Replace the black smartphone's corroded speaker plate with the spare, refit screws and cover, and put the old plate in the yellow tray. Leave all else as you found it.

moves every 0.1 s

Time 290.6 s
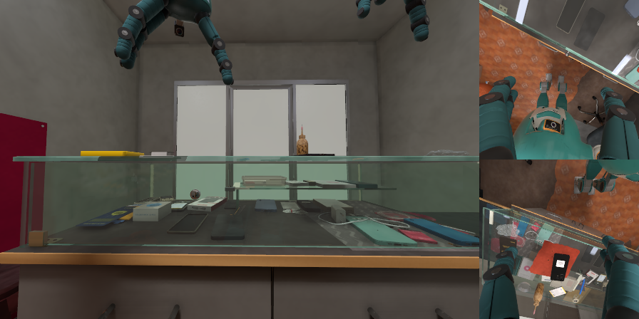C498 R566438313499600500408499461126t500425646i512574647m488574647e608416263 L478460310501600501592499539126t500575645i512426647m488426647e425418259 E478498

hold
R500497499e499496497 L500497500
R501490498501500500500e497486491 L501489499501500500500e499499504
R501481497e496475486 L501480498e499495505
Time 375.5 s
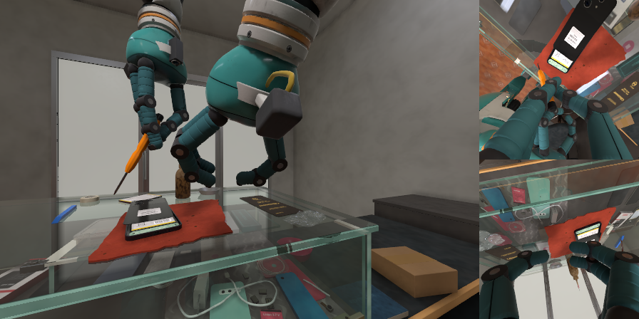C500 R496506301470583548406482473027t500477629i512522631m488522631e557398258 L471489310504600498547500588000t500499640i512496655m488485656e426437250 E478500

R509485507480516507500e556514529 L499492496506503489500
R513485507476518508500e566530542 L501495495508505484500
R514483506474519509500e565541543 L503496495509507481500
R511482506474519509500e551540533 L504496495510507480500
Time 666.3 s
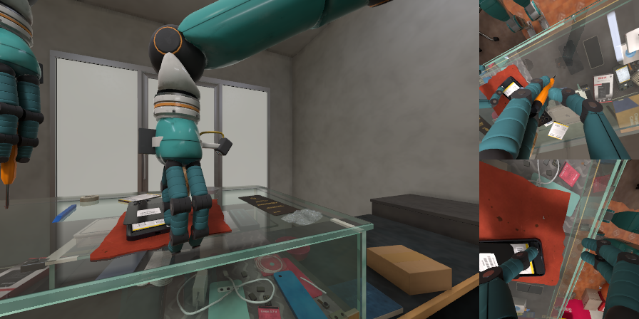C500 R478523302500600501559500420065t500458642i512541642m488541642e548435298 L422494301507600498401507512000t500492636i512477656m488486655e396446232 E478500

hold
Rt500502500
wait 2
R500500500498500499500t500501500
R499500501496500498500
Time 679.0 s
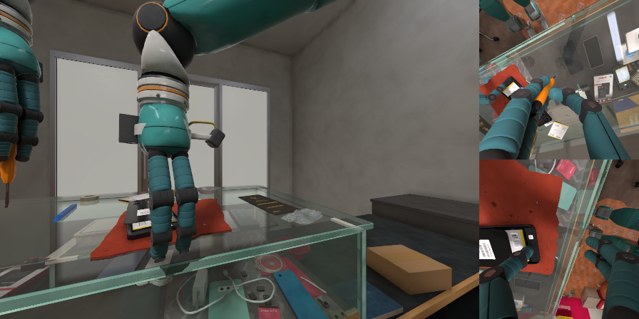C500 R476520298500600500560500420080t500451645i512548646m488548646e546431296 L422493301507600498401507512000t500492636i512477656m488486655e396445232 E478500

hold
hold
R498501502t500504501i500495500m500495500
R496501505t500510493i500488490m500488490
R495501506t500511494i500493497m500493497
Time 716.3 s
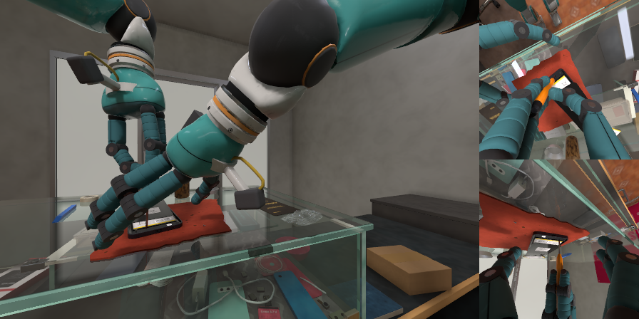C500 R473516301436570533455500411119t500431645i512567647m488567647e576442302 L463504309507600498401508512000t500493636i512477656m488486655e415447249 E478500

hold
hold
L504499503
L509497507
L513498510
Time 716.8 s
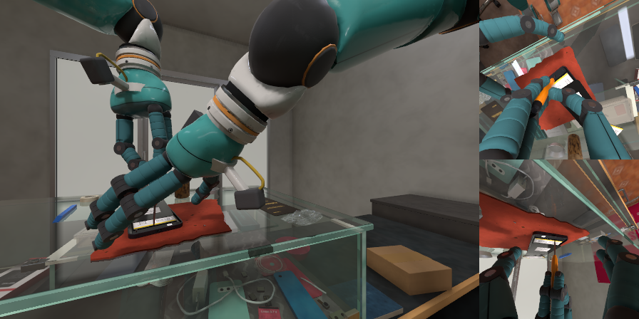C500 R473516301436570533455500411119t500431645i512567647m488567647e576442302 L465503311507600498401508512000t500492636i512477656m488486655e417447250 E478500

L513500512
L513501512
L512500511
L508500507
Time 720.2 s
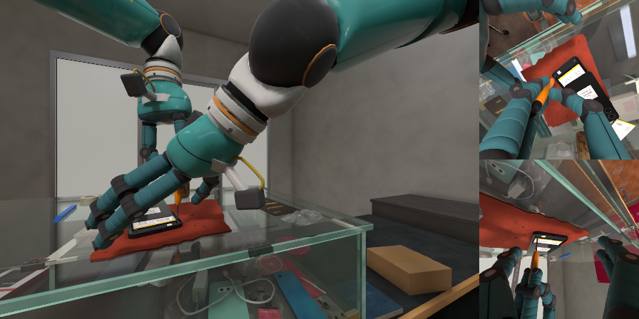C500 R473516301436570533455500411119t500431645i512567647m488567647e576442302 L471505316507600497401508512000t500492636i512477656m488486655e425449255 E478500

hold
hold
hold
L499501500
hold
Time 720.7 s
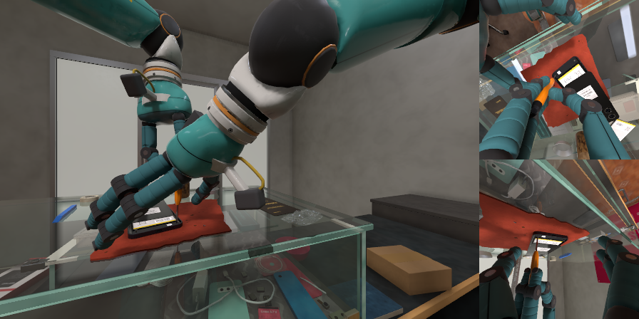C500 R473516301436570533455500411119t500431645i512567647m488567647e576442302 L471505316507600498401508512000t500493636i512477656m488486655e425449255 E478500

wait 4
L500498500
L500496500
L497495498
L493495495
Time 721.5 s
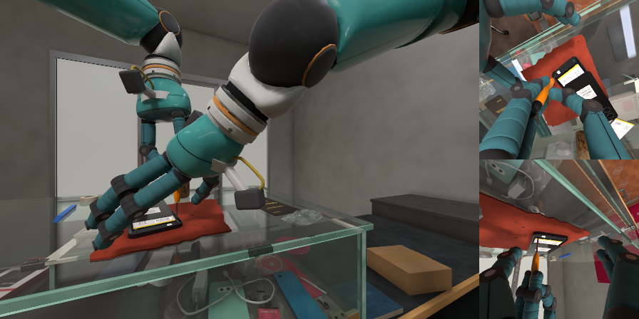C500 R473516301436570533455500411119t500431645i512567647m488567647e576442302 L470503315507600497401508512000t500492636i512477656m488486655e425448254 E478500

L489497492
L486498491
L485498490
L486498491
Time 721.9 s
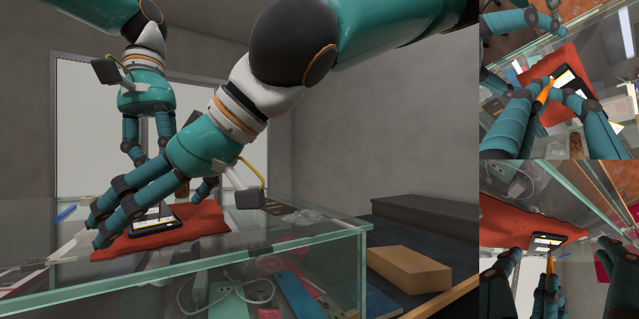C500 R473516301436570533455500411119t500431645i512567647m488567647e576442302 L465502312507600498401508512000t500493636i512477656m488486655e419447251 E478500

L488499492
L490500493
L492501494
L494501495
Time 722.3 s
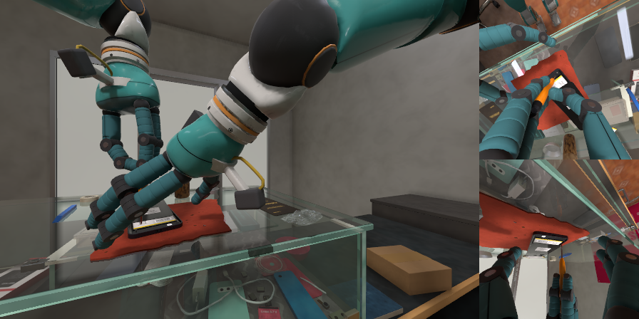C500 R473516301436570533455500411119t500431645i512567647m488567647e576442302 L460502308507600498401508512000t500493636i512477656m488486655e414446248 E478500

L497501498
hold
L500500500
hold
hold
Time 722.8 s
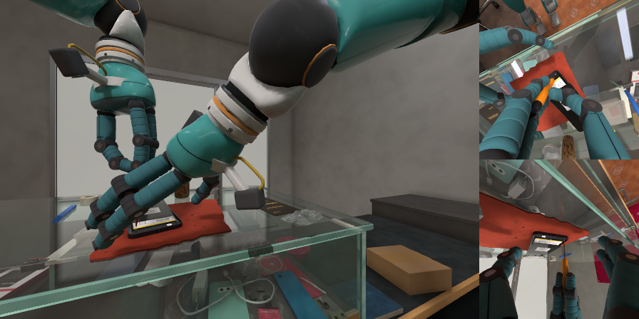C500 R473516301436570533455500411119t500431645i512567647m488567647e576442302 L460502308507600498401508512000t500492636i512477656m488486655e413446247 E478500

L500501500
hold
L500502499
L500502499
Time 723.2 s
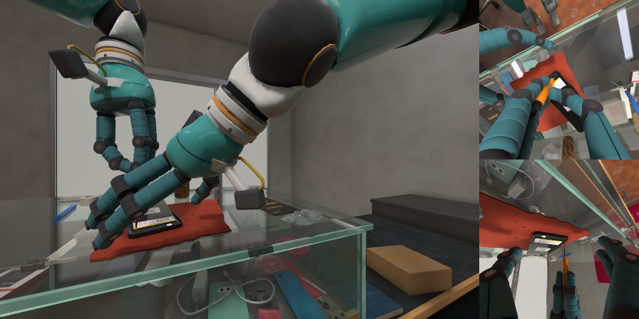C500 R473516301436570533455500411119t500431645i512567647m488567647e576442302 L460503308507600498401508512000t500492636i512477656m488486655e413447247 E478500

hold
L500501500
L500501500
hold
hold
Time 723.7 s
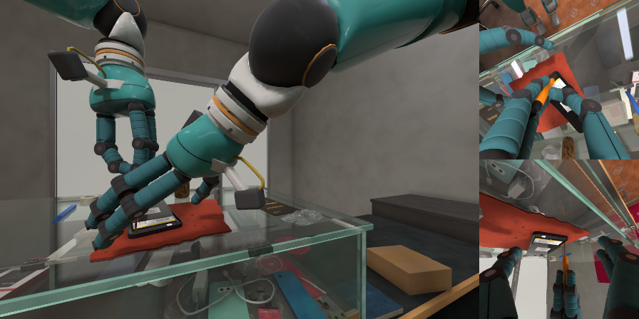C500 R473516301436570533455500411119t500431645i512567647m488567647e576442302 L460503308507600498401508512000t500493636i512477656m488486655e413447247 E478500

hold
hold
hold
L500499500
hold
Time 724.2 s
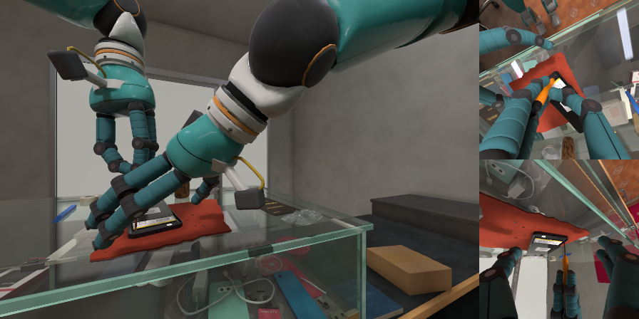C500 R473516301436570533455500411119t500431645i512567647m488567647e576442302 L460503308507600498401508512000t500492636i512477656m488486655e413447247 E478500

L500498500
L500496500
L500495500
L500494500
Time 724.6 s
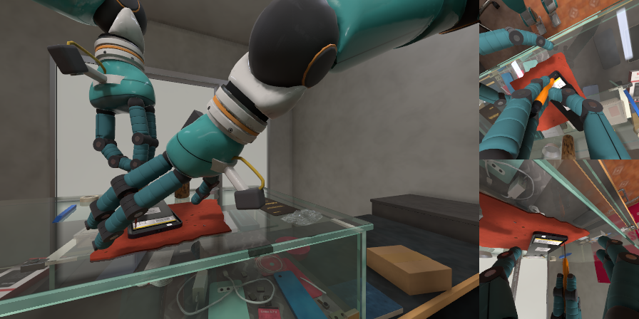C500 R473516301436570533455500411119t500431645i512567647m488567647e576442302 L460502308507600498401508512000t500492636i512477656m488486655e413446247 E478500

L500493500
L500494500
L500497500
hold
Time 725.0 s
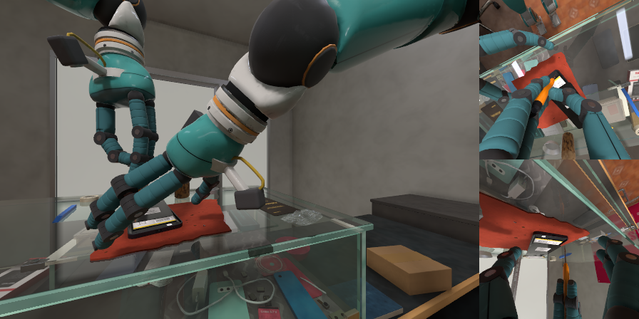C500 R473516301436570533455500411119t500431645i512567647m488567647e576442302 L459500308507600498401508512000t500493636i512477656m488486655e413445247 E478500

hold
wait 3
Rt500509500i500492500m500492500 L490494498
Rt500513500i500489500m500488500 L479489497
Ri500489500m500489500 L473488496
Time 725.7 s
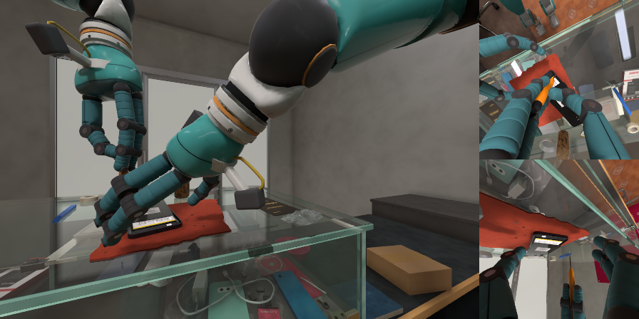C500 R473516301436570533455500411100t500441645i512559647m488558647e576442302 L454497307507600498401508512000t500492636i512477656m488486655e411444245 E478500

R500500500500499499500t500507500i500489500m500489500 L472490495
R500496500499493495500t500504500i500489500m500489500 L472494495
R500491499498487490500t500505500i500489498m500489498e496468484 L474498495
R500488499497484488500t500506500i500489493m500489493e491460478 L474500495
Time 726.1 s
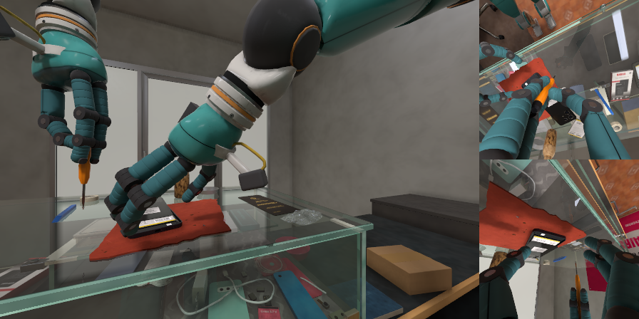C500 R474514301440577523467503406080t500448645i512545646m488545646e575435299 L442494304507600498401508512000t500492636i512477656m488486655e404444240 E478500

R499489501497484489500t500508500i500489490m500489490e492475485 L475500495
R498491503498485489500t500509497i500495493m500495493e497494497 L476499496
R499496502497485488500t500509494i500498496m500498496e498512509 L477500497
R499498502497482486500t500508490e494522515 L472499497
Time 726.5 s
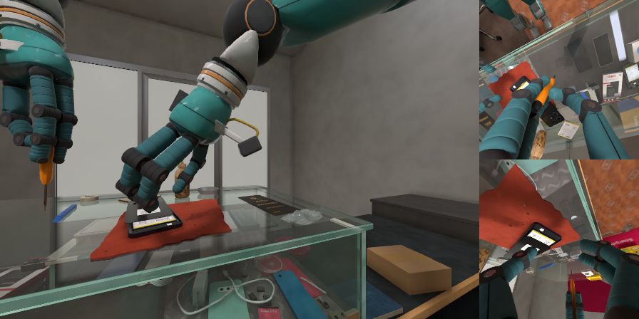C500 R474511302451587507490503401060t500459641i512537637m488537637e573431297 L431494303507600498401508512000t500493636i512477656m488486655e400445235 E478500

R498499503497478483500t500505500i500496498m500496498 L465499495
R496500503496475482500t500496504i500500499m500500499 L473499495
R495502503495474481500t500500499 L488500497
R496504503496474481500t500505497i500498500m500498500
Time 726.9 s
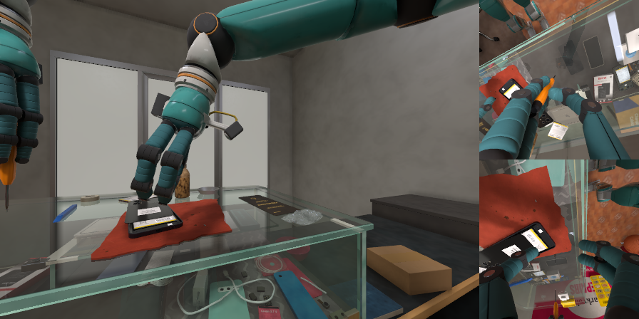C500 R473511303478597488527494404058t500461640i512536636m488536636e562439302 L422494301507600498401507512000t500493636i512477656m488486655e396446232 E478500

R496504504496474481500t500501497i500501501m500501501e453510501
R495505504496475481500t500501496e450510497
R495505503497475482500e449512494
R497506502498482487500
